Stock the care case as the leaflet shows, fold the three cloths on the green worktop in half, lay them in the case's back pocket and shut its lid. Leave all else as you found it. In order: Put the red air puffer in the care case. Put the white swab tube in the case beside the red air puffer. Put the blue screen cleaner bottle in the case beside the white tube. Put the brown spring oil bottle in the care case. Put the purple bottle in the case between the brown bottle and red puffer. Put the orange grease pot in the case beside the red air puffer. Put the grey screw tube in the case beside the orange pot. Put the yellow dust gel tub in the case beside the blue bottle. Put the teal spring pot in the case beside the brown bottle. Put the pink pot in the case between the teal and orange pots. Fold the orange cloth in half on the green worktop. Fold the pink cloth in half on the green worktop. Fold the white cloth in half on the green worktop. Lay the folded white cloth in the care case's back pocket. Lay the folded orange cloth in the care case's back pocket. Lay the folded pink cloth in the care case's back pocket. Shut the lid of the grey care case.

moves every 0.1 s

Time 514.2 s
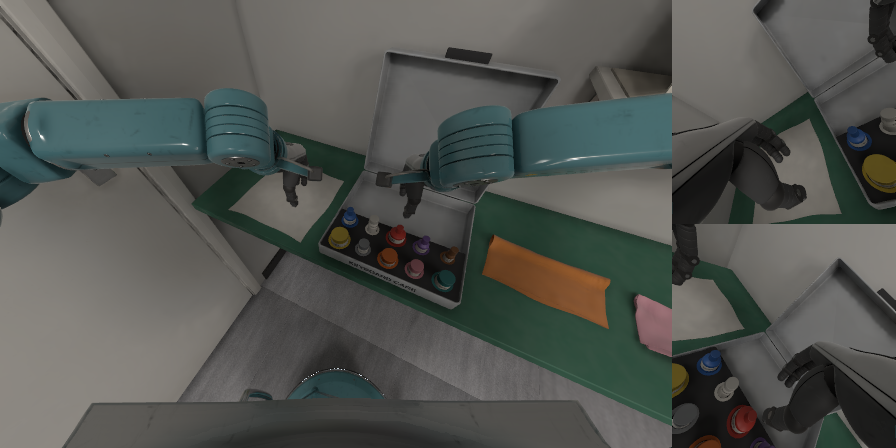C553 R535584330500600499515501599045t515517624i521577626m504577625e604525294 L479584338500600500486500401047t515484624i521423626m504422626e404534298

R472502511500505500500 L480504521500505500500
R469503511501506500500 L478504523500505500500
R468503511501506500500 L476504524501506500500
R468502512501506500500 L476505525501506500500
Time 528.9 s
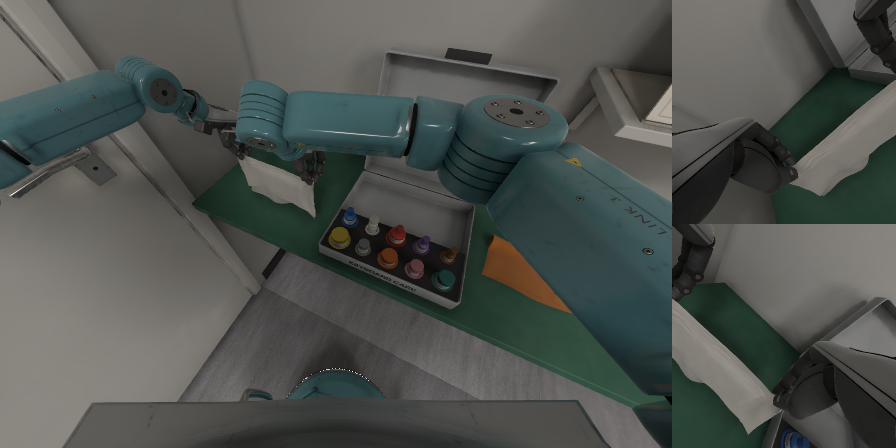C553 R486588351500600499545500589000t511541623i518550625m504551624e544537306 L441589374500600500455500411000t516459623i522447625m504449623e393539290

R505513508 L504512508
R505513508501500500500 L504512508
R504513508 L503512508
R505512508 L503512508
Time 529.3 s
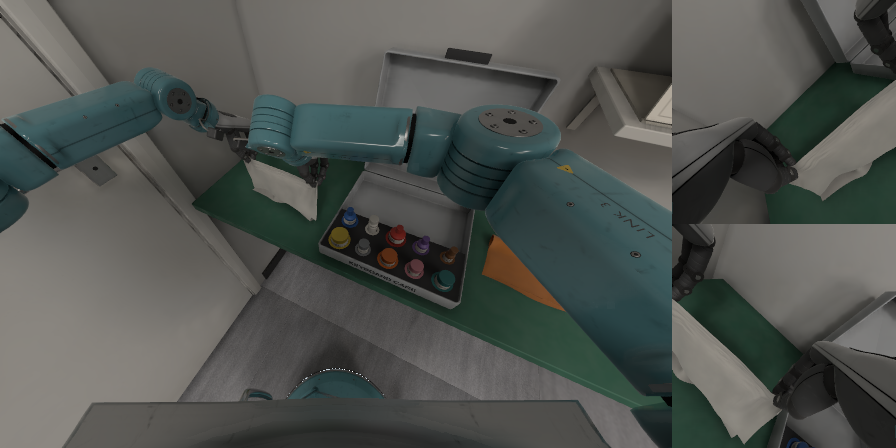C553 R487594354500600500545500589000t511541623i518550625m504551624e545540306 L443594377500600500455500411000t516459623i522447625m504449623e396542293

R505512508 L504511508
R505512509 L504511508
R505513509 L504511508
R505512508 L504512508
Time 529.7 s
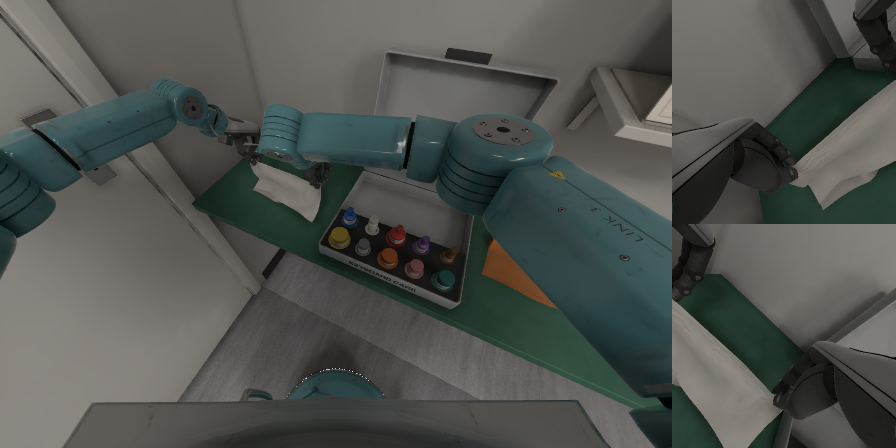C553 R489598358500600500545500589000t511541623i518550625m504551624e545542306 L444599381500600500455500411000t516459623i522447625m504449623e400544295

R505512508 L504511509
R506512509 L504511509
R505512509 L504511508
R505512509 L504511508
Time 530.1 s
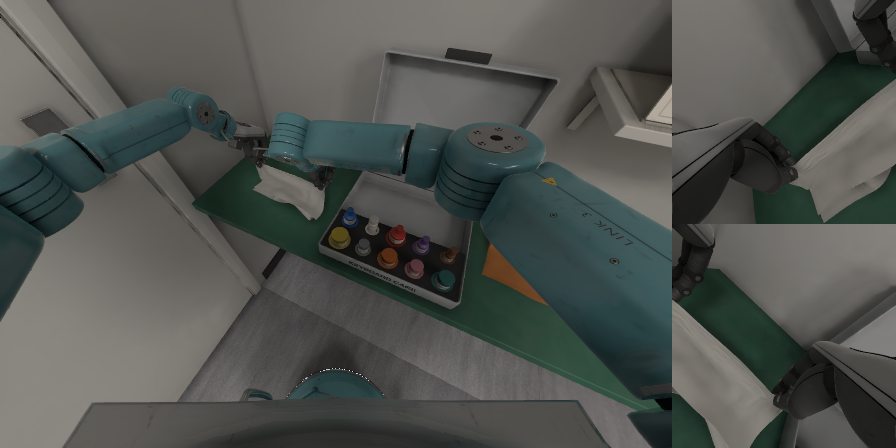C553 R491603361500600500545500589000t511541623i518550625m504551624e545545306 L446604384500600500455500411000t516459623i522447625m504449623e405547298

R505512508 L504510509
R505512508 L504511509
R505512509 L504511509
R505512509 L504511509
